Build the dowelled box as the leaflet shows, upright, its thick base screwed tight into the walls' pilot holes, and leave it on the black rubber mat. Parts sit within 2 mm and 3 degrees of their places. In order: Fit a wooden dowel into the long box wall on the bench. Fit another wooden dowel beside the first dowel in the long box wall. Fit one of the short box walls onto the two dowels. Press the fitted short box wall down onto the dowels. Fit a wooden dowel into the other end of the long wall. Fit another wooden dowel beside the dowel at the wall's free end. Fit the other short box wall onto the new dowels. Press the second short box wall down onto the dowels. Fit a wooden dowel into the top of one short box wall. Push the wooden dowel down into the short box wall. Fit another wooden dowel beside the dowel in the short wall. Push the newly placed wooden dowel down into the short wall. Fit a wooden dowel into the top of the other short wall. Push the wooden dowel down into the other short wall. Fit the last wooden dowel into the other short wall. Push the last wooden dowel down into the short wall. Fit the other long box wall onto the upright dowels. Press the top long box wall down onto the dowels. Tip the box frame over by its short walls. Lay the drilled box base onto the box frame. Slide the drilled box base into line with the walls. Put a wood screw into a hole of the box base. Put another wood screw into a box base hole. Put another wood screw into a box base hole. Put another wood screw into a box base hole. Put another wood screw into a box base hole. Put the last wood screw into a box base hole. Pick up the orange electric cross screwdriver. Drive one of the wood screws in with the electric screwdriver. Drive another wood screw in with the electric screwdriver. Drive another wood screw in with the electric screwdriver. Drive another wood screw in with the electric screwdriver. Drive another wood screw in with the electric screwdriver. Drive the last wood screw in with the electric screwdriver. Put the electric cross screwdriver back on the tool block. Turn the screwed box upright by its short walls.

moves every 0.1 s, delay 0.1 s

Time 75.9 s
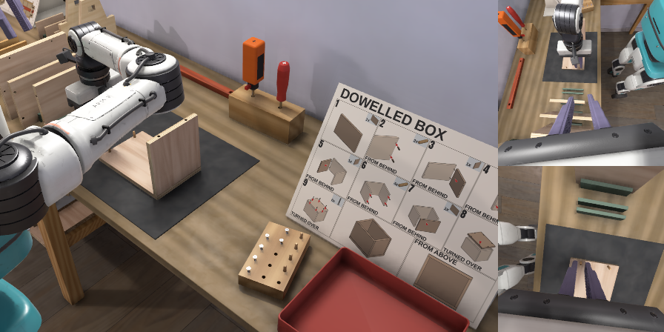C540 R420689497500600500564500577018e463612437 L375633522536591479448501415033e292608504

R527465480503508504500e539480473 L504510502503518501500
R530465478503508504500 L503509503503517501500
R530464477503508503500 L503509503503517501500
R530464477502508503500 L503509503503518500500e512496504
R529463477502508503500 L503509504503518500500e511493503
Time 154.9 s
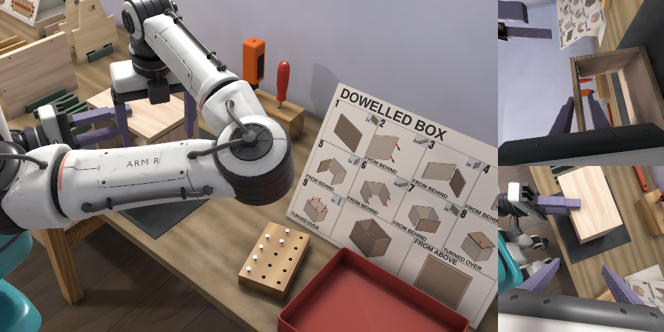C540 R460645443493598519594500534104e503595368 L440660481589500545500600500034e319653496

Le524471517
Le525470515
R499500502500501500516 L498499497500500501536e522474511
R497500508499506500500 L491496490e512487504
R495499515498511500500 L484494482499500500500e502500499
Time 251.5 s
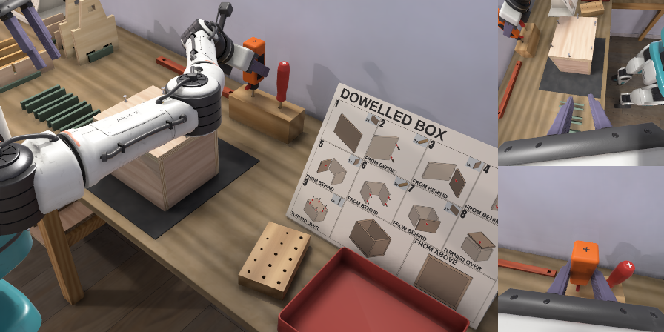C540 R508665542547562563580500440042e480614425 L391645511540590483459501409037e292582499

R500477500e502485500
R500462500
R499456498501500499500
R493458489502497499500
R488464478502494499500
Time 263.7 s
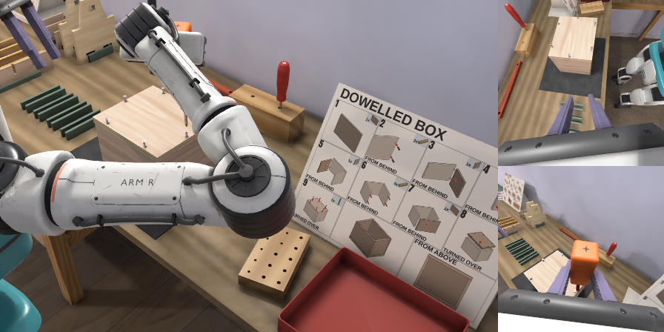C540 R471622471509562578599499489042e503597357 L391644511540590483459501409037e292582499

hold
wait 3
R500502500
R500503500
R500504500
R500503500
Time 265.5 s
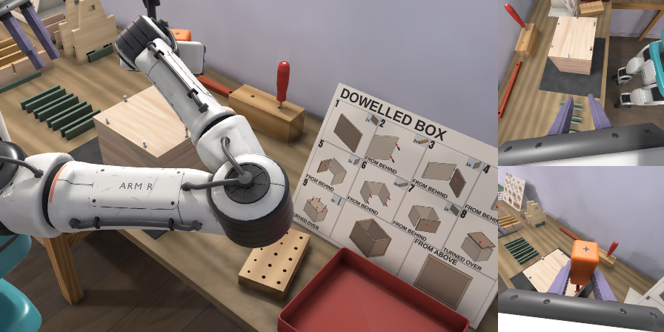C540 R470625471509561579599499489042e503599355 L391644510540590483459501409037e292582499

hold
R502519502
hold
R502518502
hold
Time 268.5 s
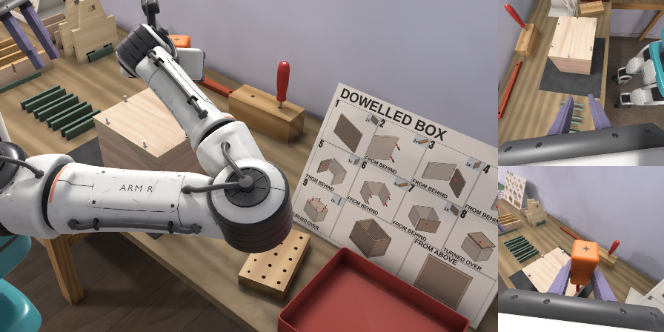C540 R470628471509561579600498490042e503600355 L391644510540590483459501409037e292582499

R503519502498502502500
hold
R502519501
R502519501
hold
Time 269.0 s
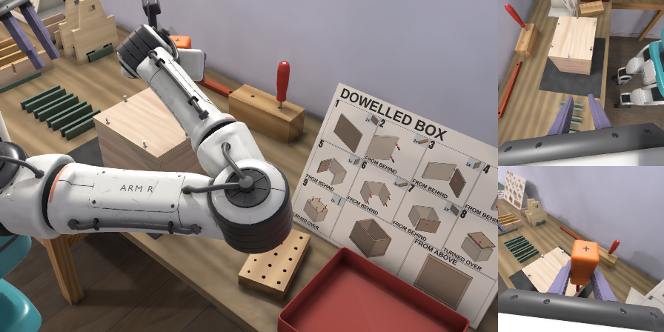C540 R470628471509561579600499490042e503600355 L391644510540590483459501409037e292582499

R502519502
hold
R503519501
hold
hold
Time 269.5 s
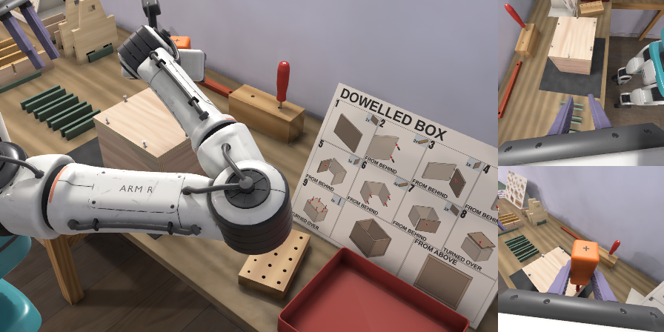C540 R470628471508561579600498491042e503600354 L391644510540590483459501409037e292582499

hold
hold
hold
hold
hold
R502509501
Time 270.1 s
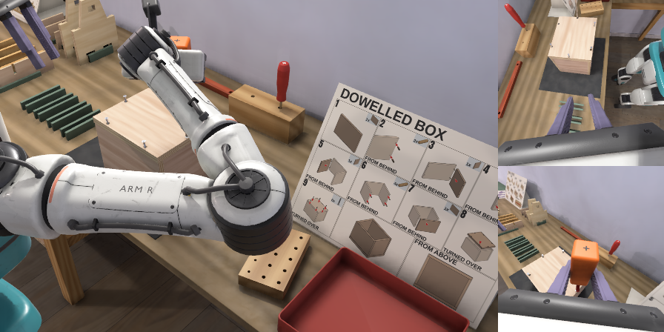C540 R470629471508561579600499491042e503600354 L391644510540590483459501409037e292582499

R502500501
R500490500498499501500
R495482498499494500500
R487482496500489500500
R481489494501485500500
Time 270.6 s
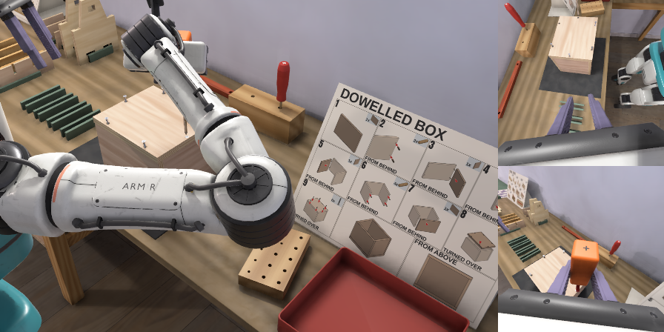C540 R470625471505563578600500494042e503599355 L391645511540590483459501409037e292582499

R480492493501483500500
R480494492500482500500
R481495492500482500500e498499492
R483497493500483500500
R484498493500483500500
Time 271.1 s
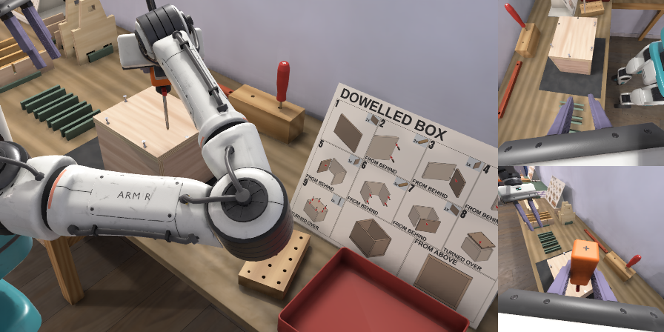C540 R460621468483562576598500522042e502599350 L391644511540590483459501409037e292582499

R484500493500482500500
R484502492500482500500
R484502492500483500500
R485502493501486500500
R488503494501489500500
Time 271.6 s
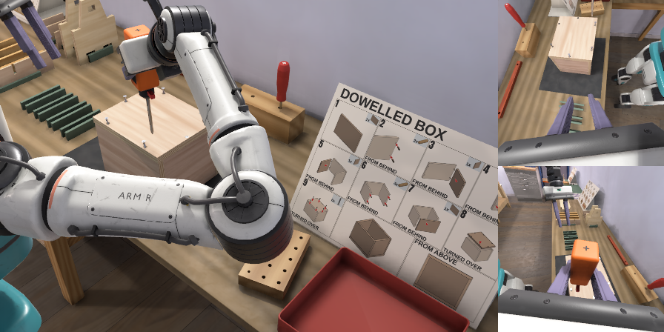C540 R451621463457563565583500555042e502601351 L391644511540590483459501409037e292582499

R493502496500494500500
hold
hold
hold
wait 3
R499501500501500501500
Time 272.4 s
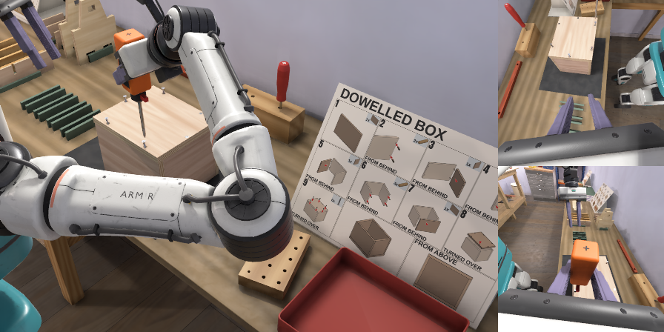C540 R447622462450562561577500563042e502601352 L391645511540590483459501409037e292582499

R498503499
R499504499501500501500
R500504500
R500504500
R500505500
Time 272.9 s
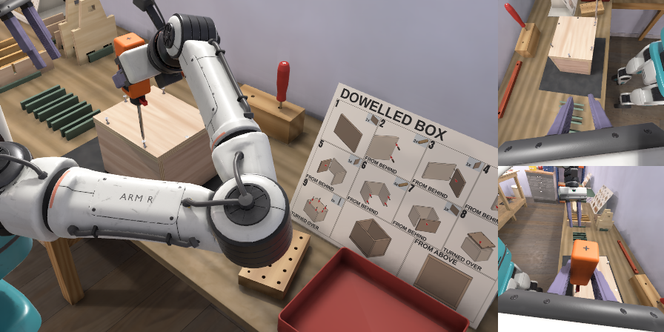C540 R447624462450561561577500564042e502602351 L391645511540590483459501409037e292582499

R500506500
R500507500
R500510500
R500513500
R500515500
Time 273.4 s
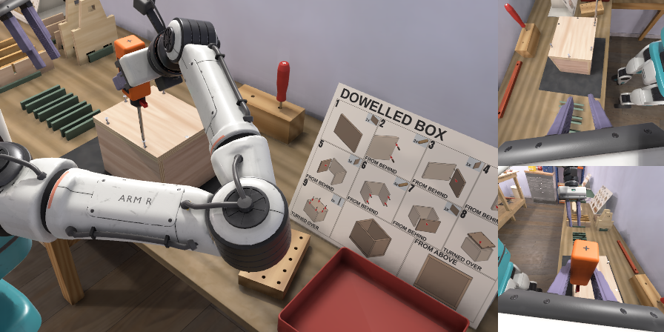C540 R447625461450560562578500563042e502603350 L391644510540590483459501409037e292582499

R500515500
R500517500
R500518501
hold
R500519501
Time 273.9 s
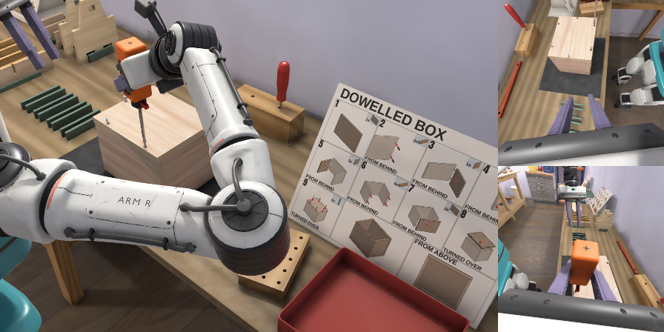C540 R447625461450560562577499563042e502603350 L391644510540590483459501409037e292582499

hold
R499518502
hold
hold
hold
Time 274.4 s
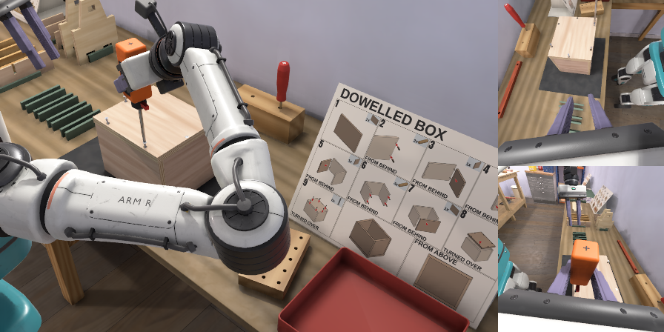C540 R447626461450560562577499563042e502603350 L391644510540590483459501409037e292582499

R500517501
R500517501
hold
R499517502
R499518502
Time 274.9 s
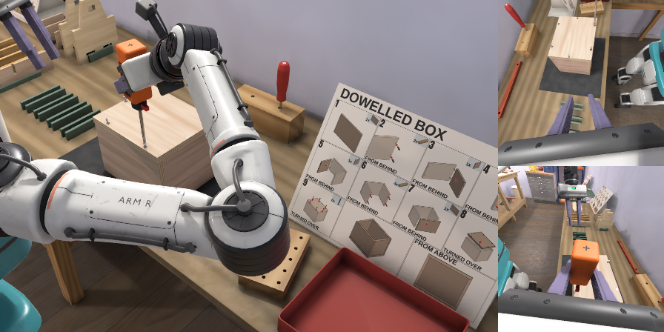C540 R447626461449560562577499564042e502604350 L391644510540590483459501409037e292582499

hold
hold
hold
R500517501
R500518501
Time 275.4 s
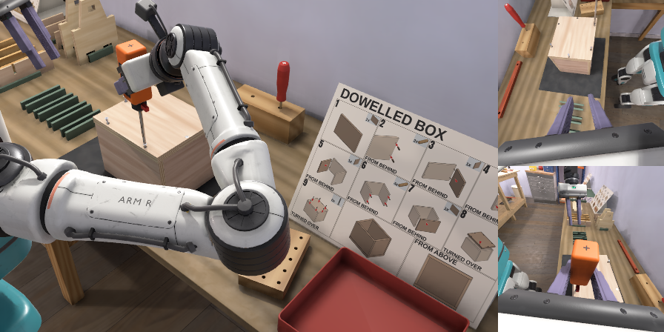C540 R447627461449560562577499564042e502604350 L391644510540590483459501409037e292582499

hold
hold
R499518502
hold
hold
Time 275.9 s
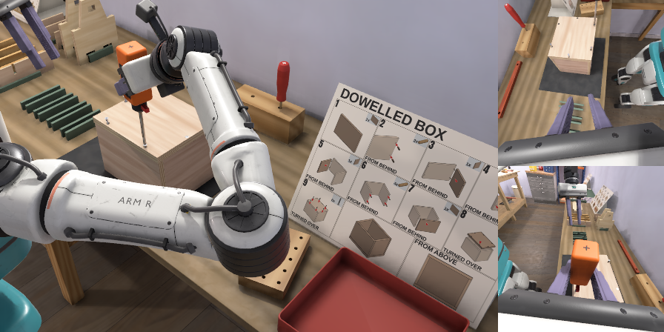C540 R447627461449560562577499564042e502604350 L391644510540590483459501409037e292582499

R500518501
hold
R500518501
hold
R499518502
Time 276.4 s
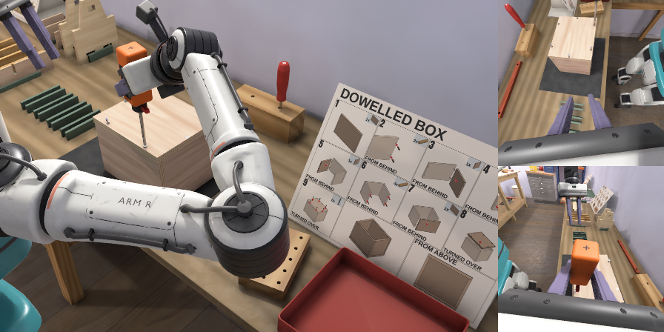C540 R447628461449560562577499564042e502604349 L391644510540590483459501409037e292582499

hold
R500518502
R500518501
R500518501
hold
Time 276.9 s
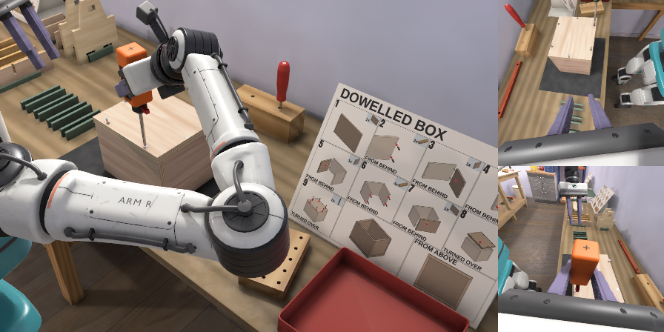C540 R447628461449560562577499564042e502604350 L391644510540590483459501409037e292582499

R500518502
R500518502
R500518501
R500518501
R500518501
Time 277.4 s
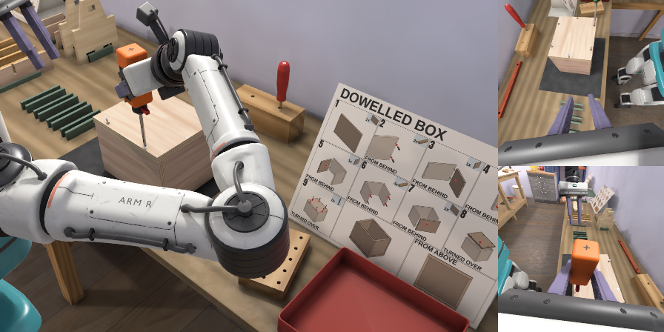C540 R447629461449560562577499564042e502604350 L391644510540590483459501409037e292582499

hold
hold
hold
hold
hold
hold
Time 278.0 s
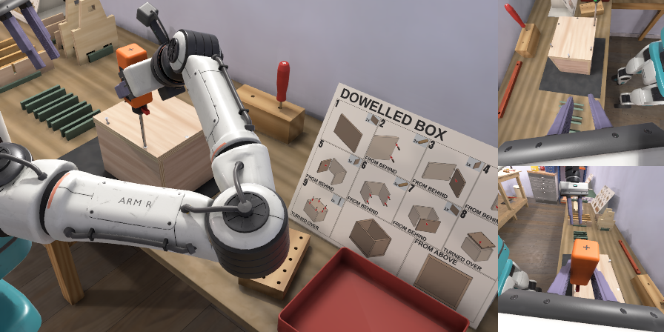C540 R447629461448560562576499565042e502604349 L391644510540590483459501409037e292582499

hold
R500509501
R499499502
R496489505
R490481509e503488516
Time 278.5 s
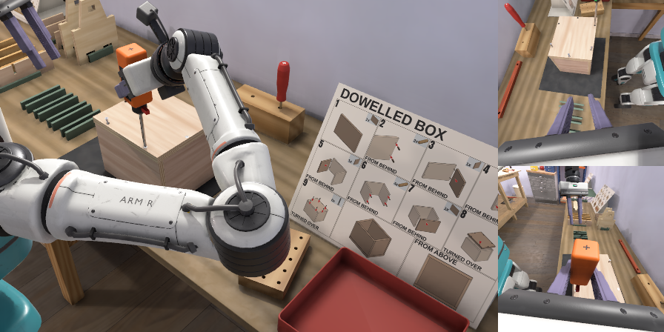C540 R447628462449561561577500564042e502604350 L391645511540590483459501409037e292583499

R478481519
R468489529
R463494533
R464496531e498485546
R471498524
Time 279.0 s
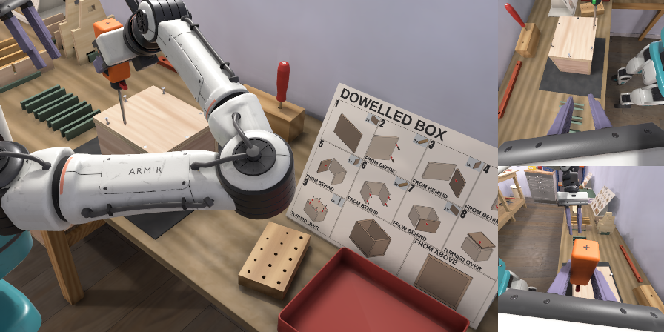C540 R434622473450561561577500564042e504598368 L391645511540590483459501409037e293582499

R479501517
R489501509
hold
hold
hold
